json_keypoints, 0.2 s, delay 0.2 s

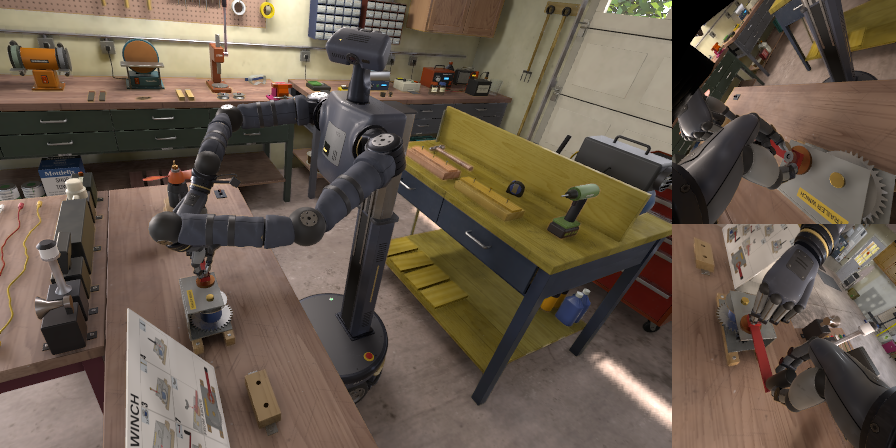R 580 62 154, 0 0 -100, 71 71 -1, 17, tips 15 29 125, 23 62 125, 7 61 125, -11 43 56, -22 42 51. L 584 200 142, 1 -1 -100, 64 77 1, 13, tips 16 -27 125, 15 -66 125, 7 -43 75, -10 -40 66, -22 -39 60. Base. Camera 678 1021 821, -43 -73 -54, -89 45 11
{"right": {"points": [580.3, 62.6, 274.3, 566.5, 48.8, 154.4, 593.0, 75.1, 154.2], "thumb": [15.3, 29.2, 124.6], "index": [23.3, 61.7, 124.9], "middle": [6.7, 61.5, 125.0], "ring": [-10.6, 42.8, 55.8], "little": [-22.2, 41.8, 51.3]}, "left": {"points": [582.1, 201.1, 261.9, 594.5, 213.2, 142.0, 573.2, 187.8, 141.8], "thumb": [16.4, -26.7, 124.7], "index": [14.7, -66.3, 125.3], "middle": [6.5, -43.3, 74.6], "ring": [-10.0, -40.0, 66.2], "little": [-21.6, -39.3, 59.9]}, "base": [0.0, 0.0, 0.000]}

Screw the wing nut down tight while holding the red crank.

{"right": {"points": [581.8, 61.8, 276.1, 573.9, 53.7, 156.2, 589.8, 69.5, 156.1], "thumb": [14.7, 47.8, 119.2], "index": [21.5, 50.8, 121.1], "middle": [6.3, 53.5, 121.5], "ring": [-10.8, 43.0, 55.4], "little": [-21.4, 41.0, 52.1]}, "left": {"points": [582.2, 201.1, 261.8, 586.3, 215.3, 141.9, 577.8, 187.3, 141.8], "thumb": [-3.9, -29.6, 120.9], "index": [16.7, -65.4, 125.2], "middle": [6.6, -43.3, 73.7], "ring": [-10.0, -40.0, 66.6], "little": [-21.1, -39.3, 59.6]}}
